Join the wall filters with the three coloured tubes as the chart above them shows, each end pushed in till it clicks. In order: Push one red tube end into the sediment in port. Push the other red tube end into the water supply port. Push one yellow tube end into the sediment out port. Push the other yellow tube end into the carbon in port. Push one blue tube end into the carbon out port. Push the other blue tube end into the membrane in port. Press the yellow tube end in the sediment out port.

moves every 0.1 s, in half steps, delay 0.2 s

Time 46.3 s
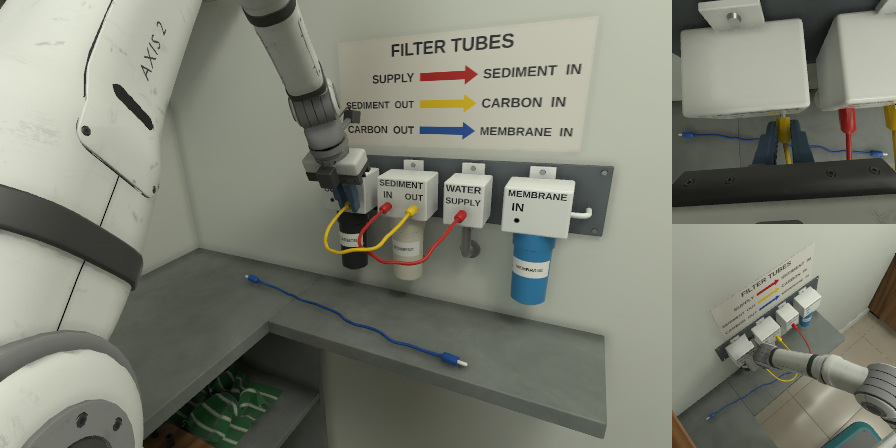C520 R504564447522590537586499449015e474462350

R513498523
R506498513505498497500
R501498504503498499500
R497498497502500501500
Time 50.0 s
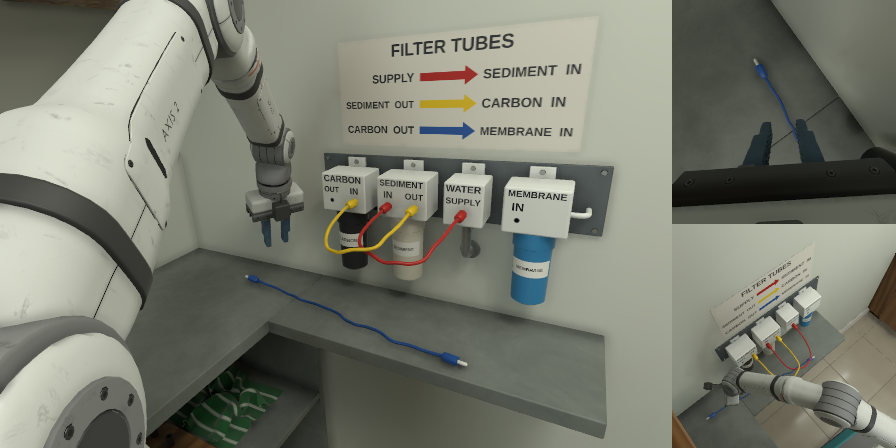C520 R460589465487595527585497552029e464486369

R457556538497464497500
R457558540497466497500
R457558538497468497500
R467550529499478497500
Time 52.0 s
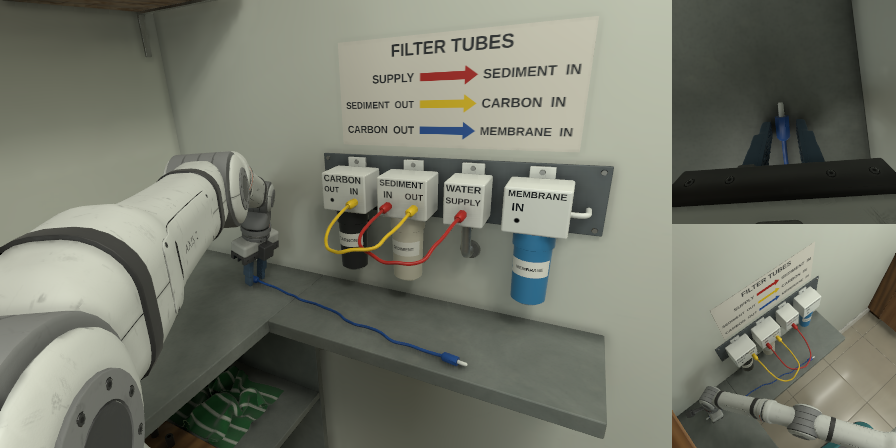C520 R443618481483597517560496580029e456534382

hold
hold
hold
hold
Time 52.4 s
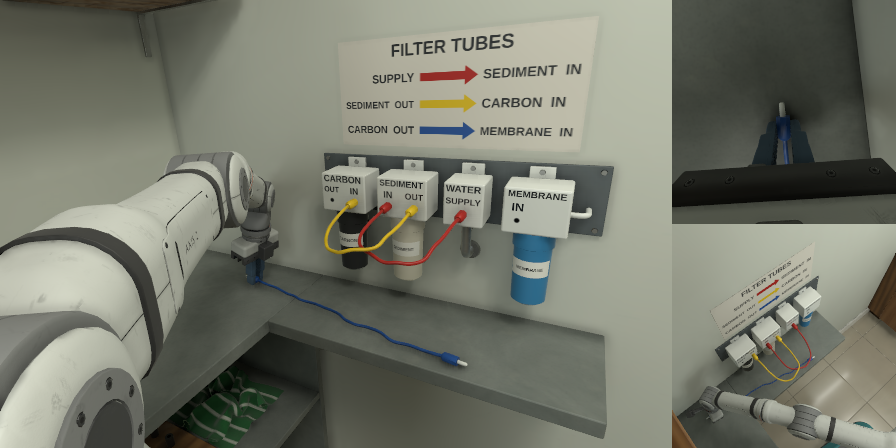C520 R443618481483597517560496580014e456534382

hold
R504480493500504500500
R511460487500508500500
R520448477500516500500
R525452468500526500500
R533452465499532502500
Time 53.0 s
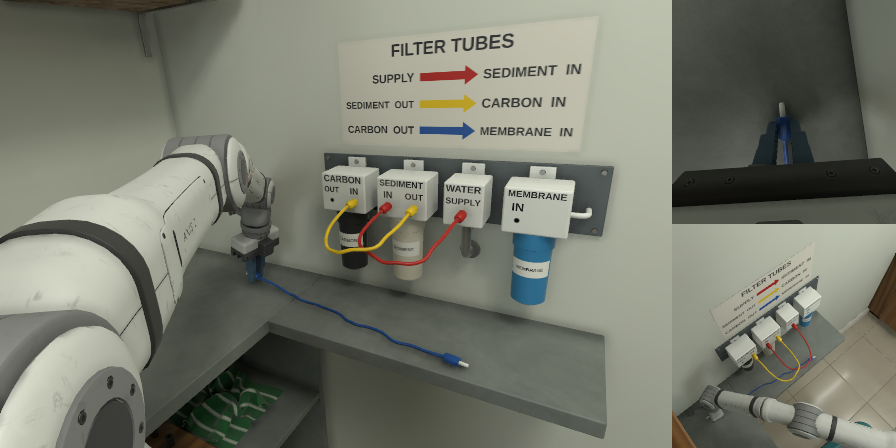C520 R444613479483597518563496577014e457521381

R537450460497536501500
R541448459498538499500
R539448460498538499500
R539450460498538499500
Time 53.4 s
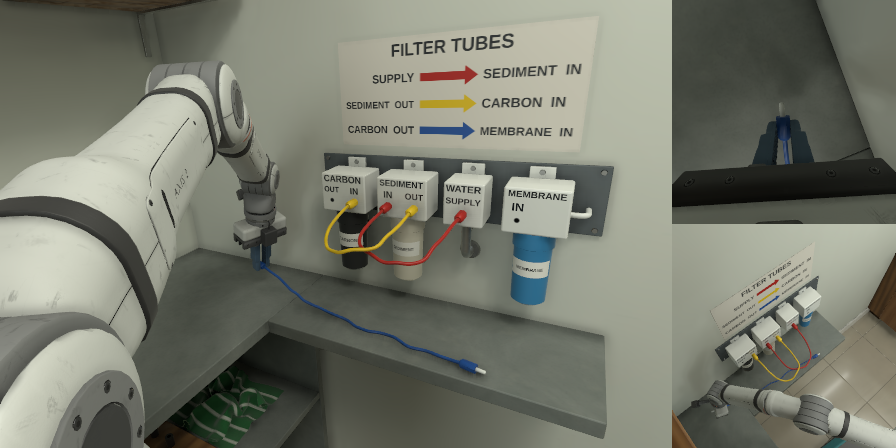C520 R452603471487597521580497560014e459500376

R538452462498538499500
R538452462500536500500
R537450464499536502500
R537450464497538501500
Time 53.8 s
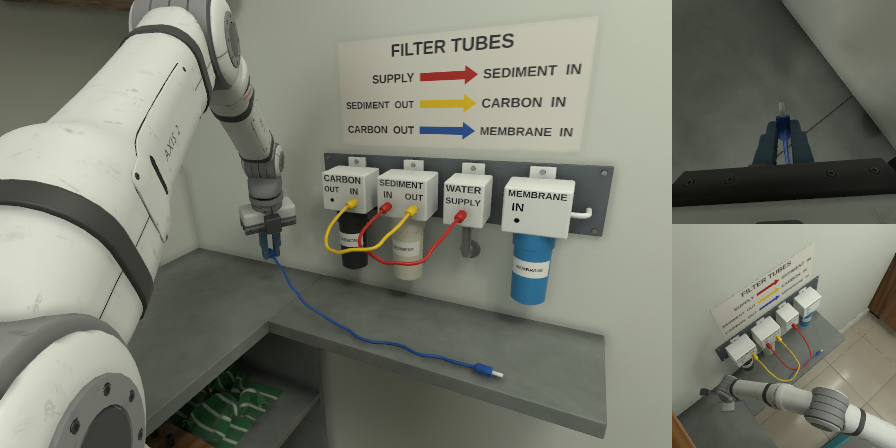C520 R460592463494597524594498535014e462486369

R537452464498538499500
R537454464500538500500
R537452464500538500500
R539452465498538499500
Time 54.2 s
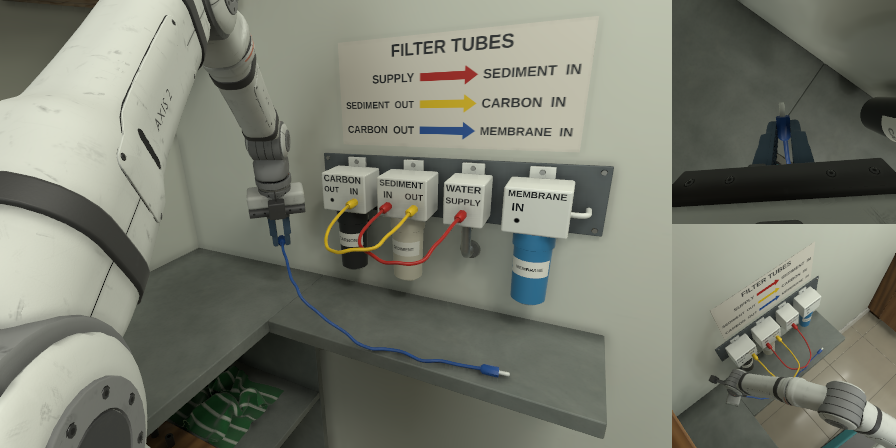C520 R468582456500597524600498508014e464474362

R541452467497536501500
R541454467499536502500
R540456469500536500500
R534464474500534500500
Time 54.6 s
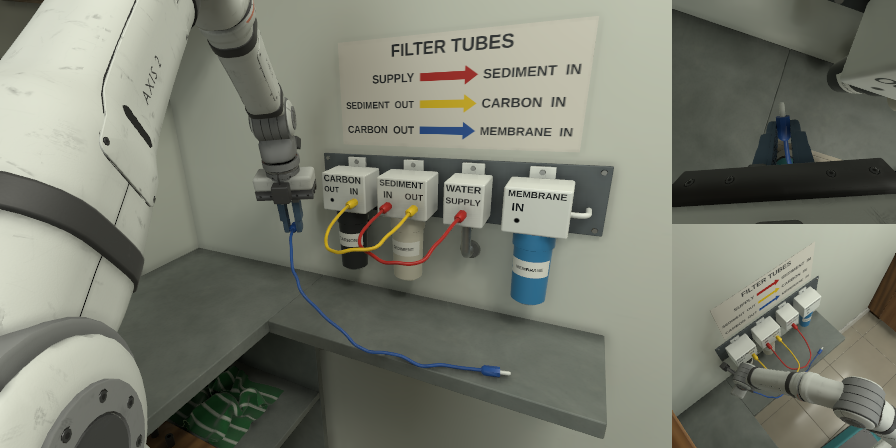C520 R477572449505597523598499480014e466466355

R531470483500530500500
R530478493500526500500
R527484503500522500500
R525492515500514500500
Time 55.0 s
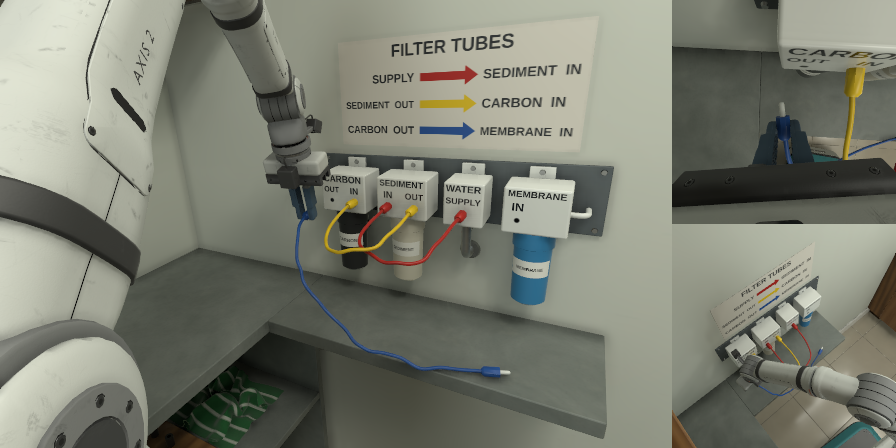C520 R484565444510597522591500458014e468462351

R522496522498508499500
R514498515
R504498506
R500498500502500501500
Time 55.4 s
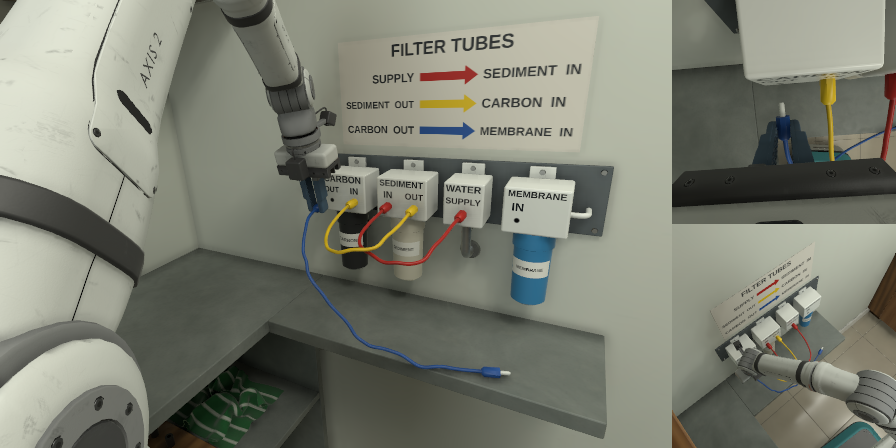C520 R489563447512597520586500449014e470465353

hold
hold
R501500504500500500504
R502500511
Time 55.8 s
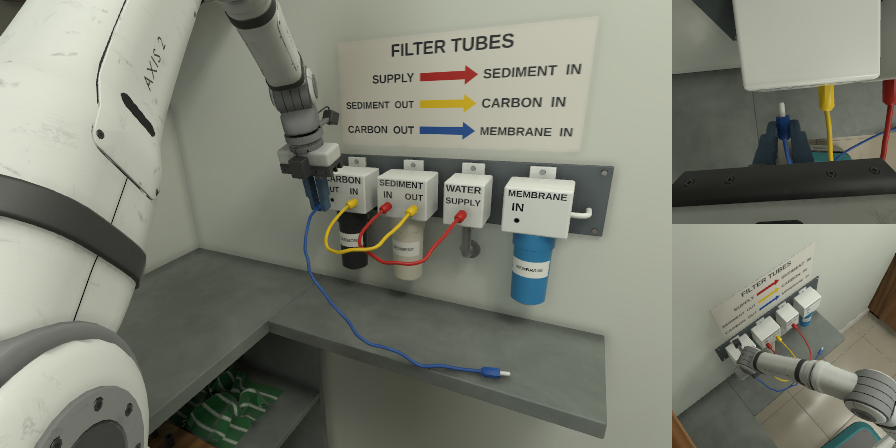C520 R490563447512597521586500449014e470465353

R506500513
R507500511
R507498511
R508498513
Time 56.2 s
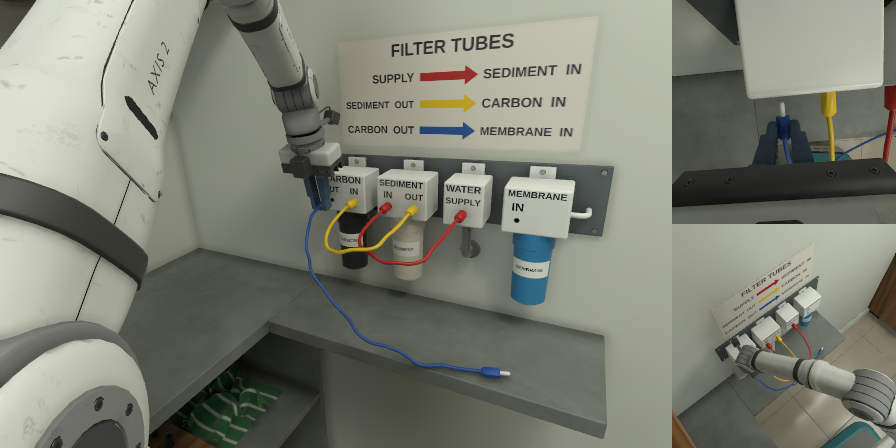C520 R490563449512597520586500449015e470466354

R509500516
R511500518
R512498521503498499500
R514500526505498497500
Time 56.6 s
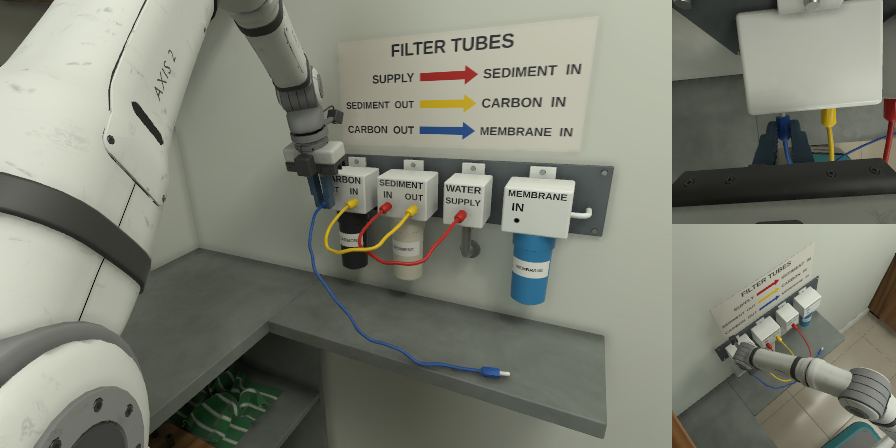C520 R492563451512597520586500449015e471469357

R516500529
R519500532
R517500531508500496500
R516498529508500496500
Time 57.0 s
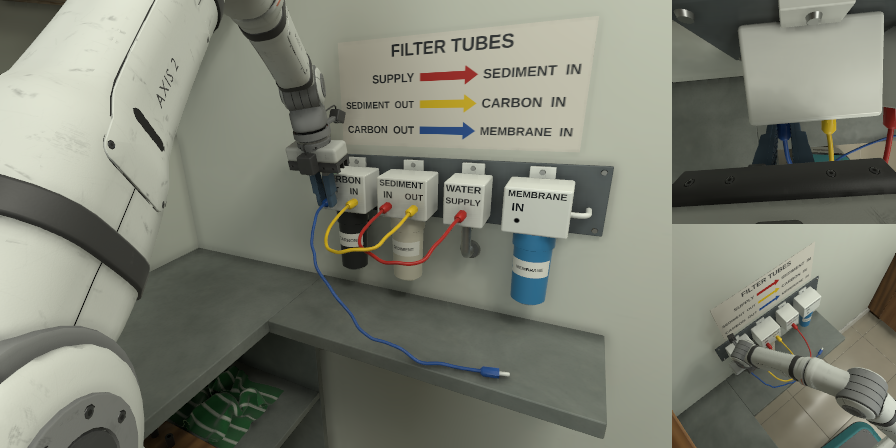C520 R493563454512597519586500449015e472471358

R512498521
R506498513507500498500
R503498505505500497500
R498498499503500499500
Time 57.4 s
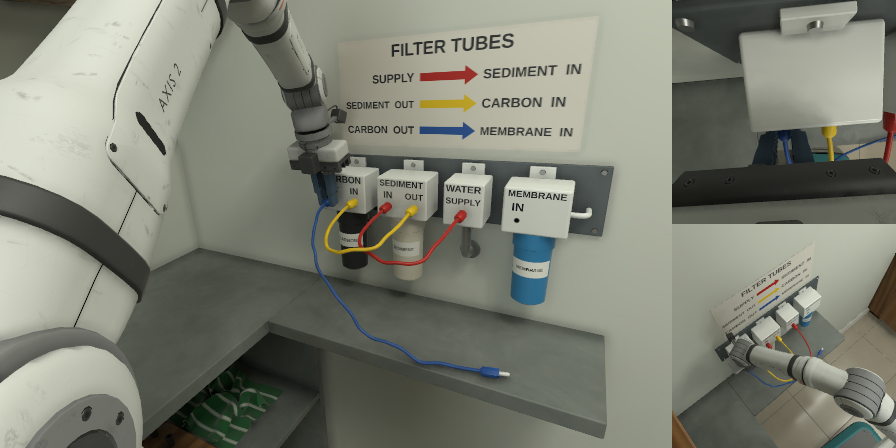C520 R493563454512597519586499449015e472471358

R497498497
hold
hold
hold
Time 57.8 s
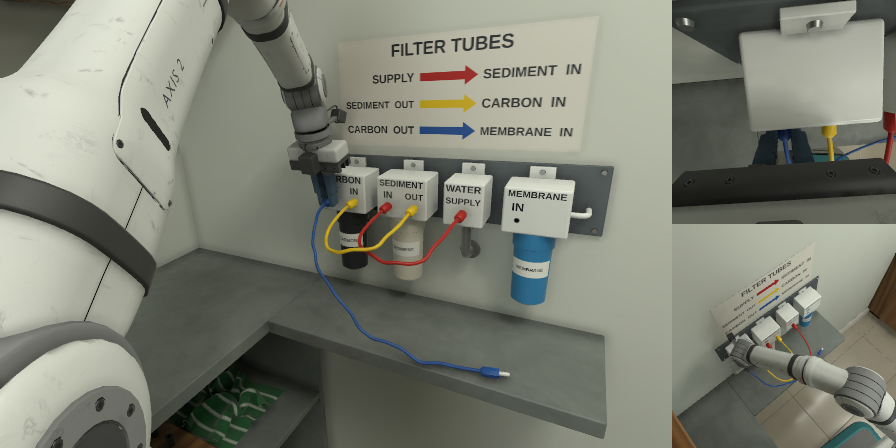C520 R493563454512597520586500449015e472470357

R497498497500500500514
hold
hold
hold
R502500501
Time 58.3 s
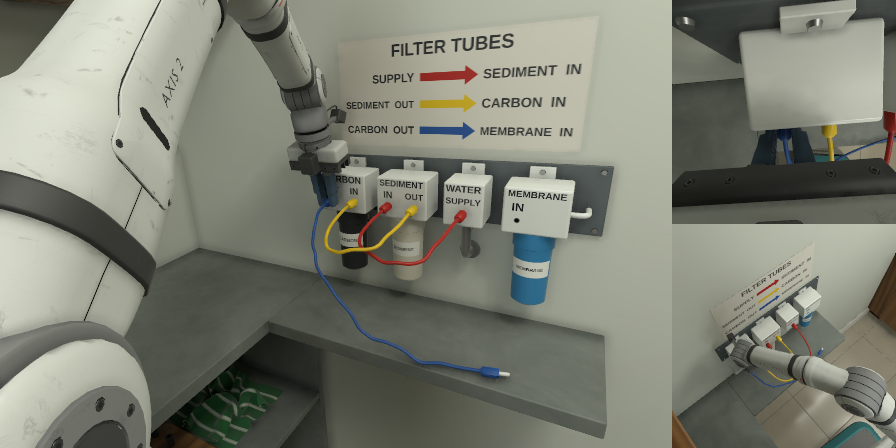C520 R493563453512597520586500449025e472470357

hold
hold
hold
R496484486
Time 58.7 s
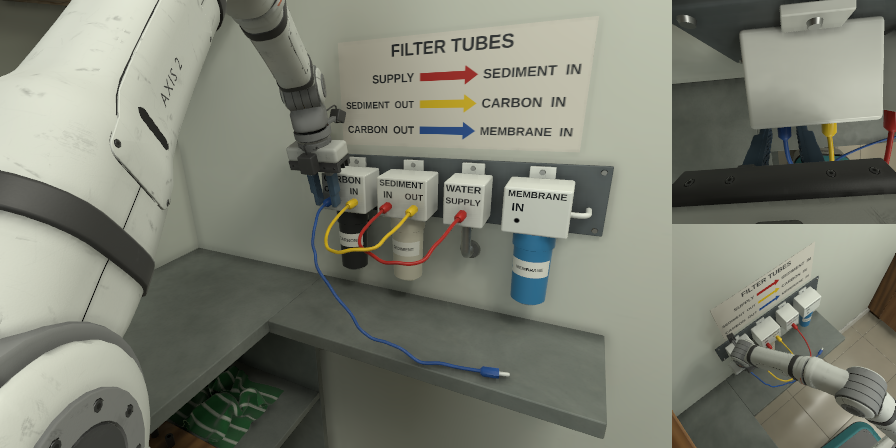C520 R493563454512597520586500449029e472470357

R495468471502504501500
R506456445501510503500
R522460423499516502500
R536470411499522504500
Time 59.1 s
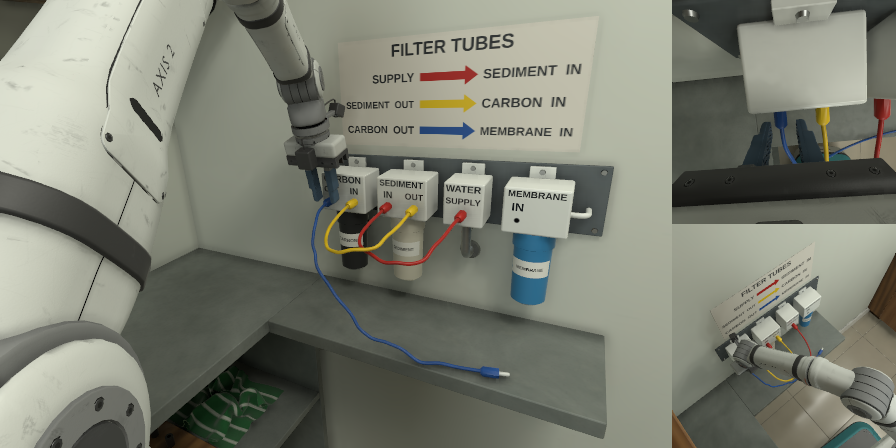C520 R493557447512597520585501447029e471464352

R546480408501524504500
R553488406501526504500
R557494407499526504500
R559500408499528504500
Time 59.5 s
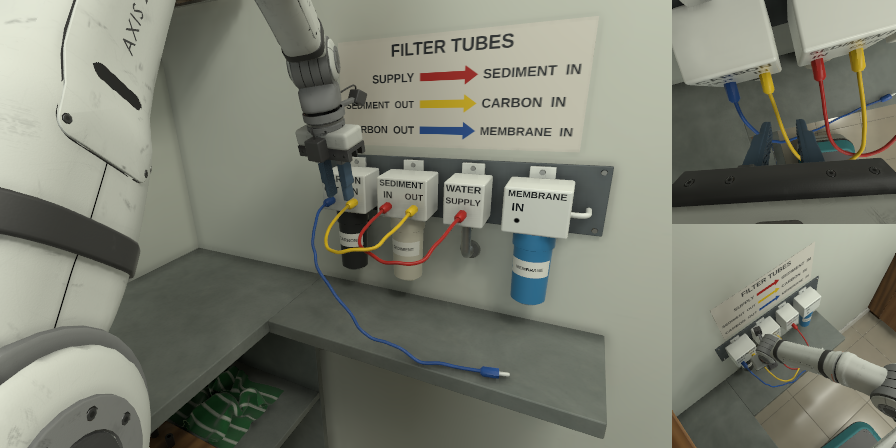C520 R502553428513597519574503433029e474453338

R560504410501528504500
R559510412501528504500
R561514413501530503500
R564522416501532503500
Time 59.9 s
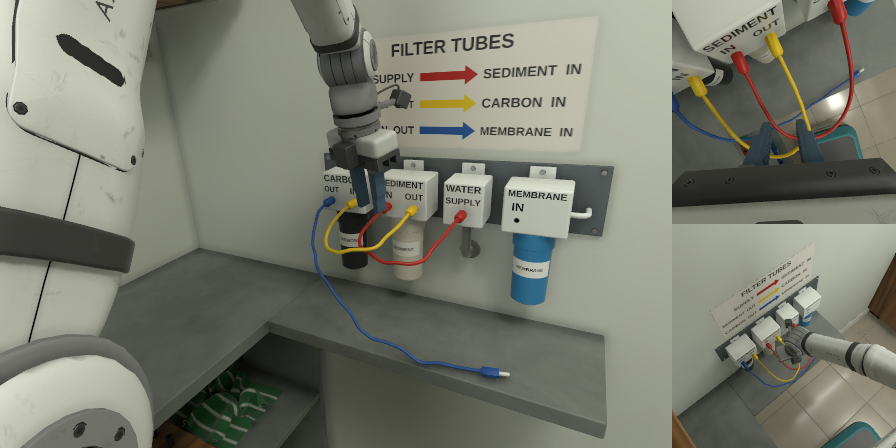C520 R515554409513598517559506419029e478447327

R566528419501532503500
R565538425501532504500
R564546431501532504500
R562558436501532503500
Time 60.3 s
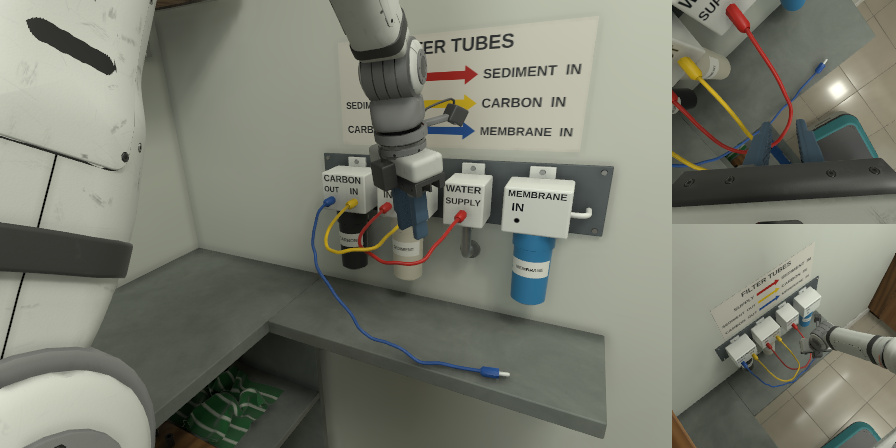C520 R529560392514598515538509408029e483445321

R559568444504532501500
R556576453504530501500
R551584462503528503500
R548590472501528503500
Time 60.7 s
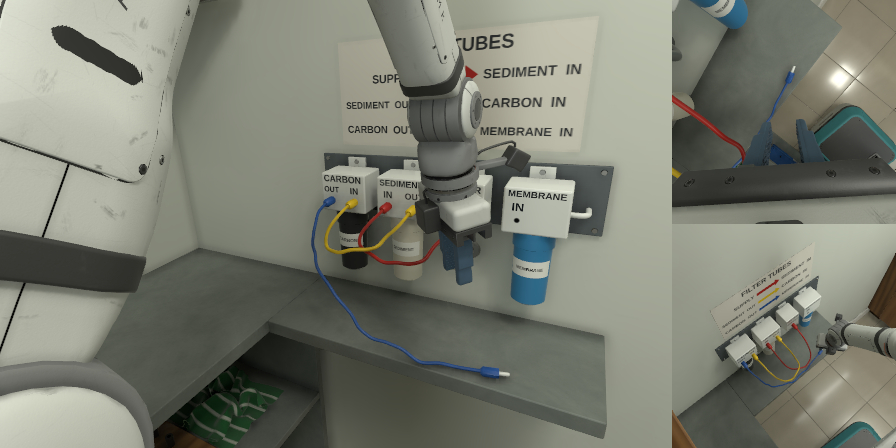C520 R542574380515598514516511402029e493449323

R544592481502530501500
R540592494502532501500
R535588508500534500500
R528572524497534501500
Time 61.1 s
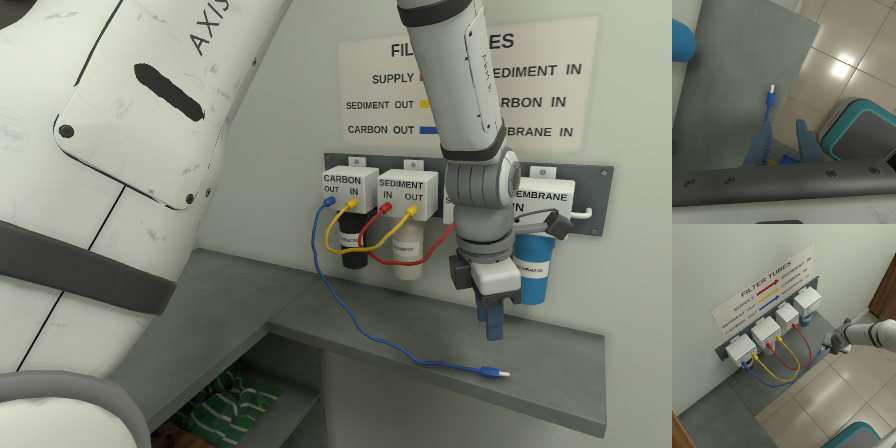C520 R552594376516598512494513401029e506460330

R518554534497530501500
R514540528497522501500
R511530516498514499500
R508516507
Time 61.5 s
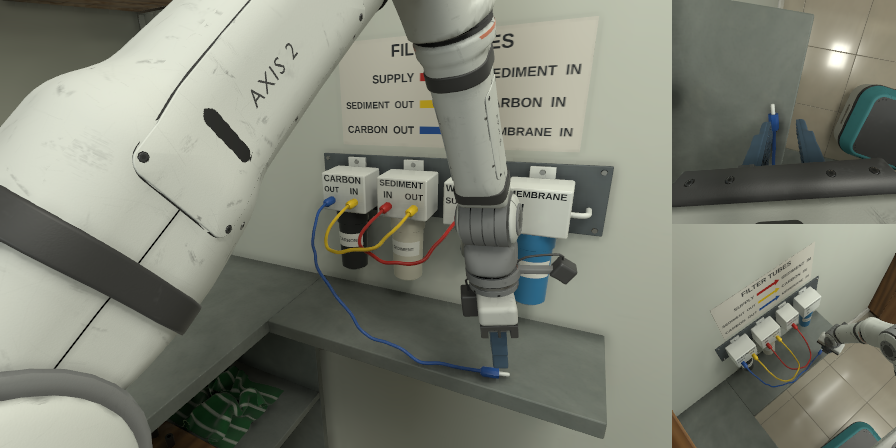C520 R557607382517598506472511405029e512472340

R504504501500502500500
hold
hold
R490510509503500499500
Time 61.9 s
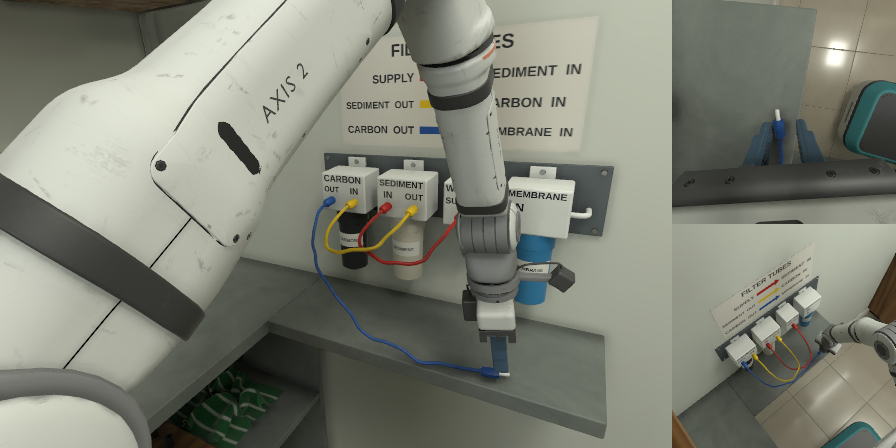C520 R558609383517598505469510405029e513474341

R481522519505498497500
R481532519
R489532515504498499500
R497530509
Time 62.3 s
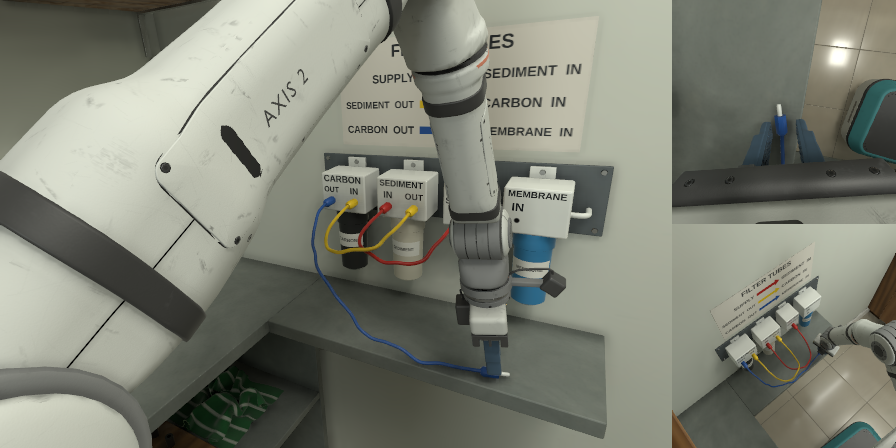C520 R555613385518598508470513405029e513477344

R501524504
hold
hold
R500498500
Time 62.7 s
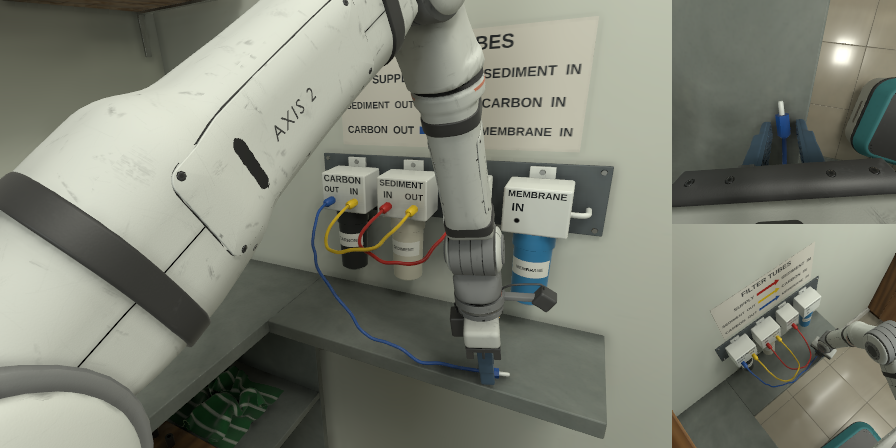C520 R555618387518598509471514405029e514480346

R500500500500500500471
hold
hold
hold
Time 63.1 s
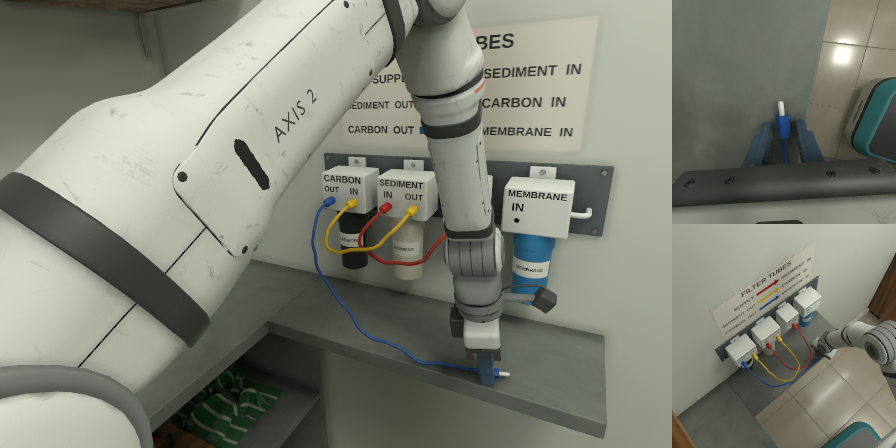C520 R555618387518598509471514405021e514480346

hold
hold
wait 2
R499480496500496500500
R497462490500492500500
